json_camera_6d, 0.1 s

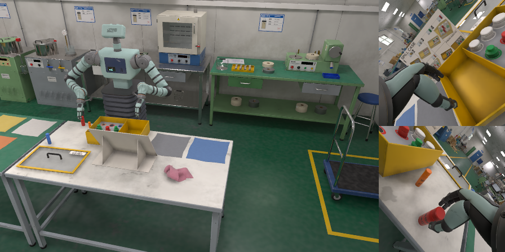R -900 -75 2413, 0 86 50, -8 50 -86, 43, tips 13 11 105, 18 67 105, 4 67 106. L -389 -96 2221, 0 87 50, 17 -49 86, 60, tips 13 -3 105, 17 -76 105, 3 -76 105. Base. Camera 1232, 1 -87 -50
{"right": {"position": [-0.900, -0.075, 2.413], "rotation": [0.997, 0.044, -0.066, -0.080, 0.502, -0.861], "gripper": 0.043, "thumb": [0.013, 0.011, 0.105], "index": [0.018, 0.067, 0.105], "middle": [0.004, 0.067, 0.106]}, "left": {"position": [-0.389, -0.096, 2.221], "rotation": [-0.986, -0.085, 0.146, 0.169, -0.489, 0.856], "gripper": 0.060, "thumb": [0.013, -0.003, 0.105], "index": [0.017, -0.076, 0.105], "middle": [0.003, -0.076, 0.105]}, "base": [0.000, 0.000, 0.000]}

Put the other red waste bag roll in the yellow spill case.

{"right": {"position": [-0.899, -0.076, 2.413], "rotation": [0.997, 0.044, -0.066, -0.079, 0.502, -0.861], "gripper": 0.034, "thumb": [0.013, 0.016, 0.105], "index": [0.018, 0.062, 0.105], "middle": [0.004, 0.061, 0.106]}, "left": {"position": [-0.389, -0.096, 2.221], "rotation": [-0.986, -0.086, 0.145, 0.169, -0.489, 0.856], "gripper": 0.060, "thumb": [0.013, -0.003, 0.105], "index": [0.018, -0.075, 0.106], "middle": [0.003, -0.076, 0.105]}, "base": [0.000, 0.000, 0.000]}
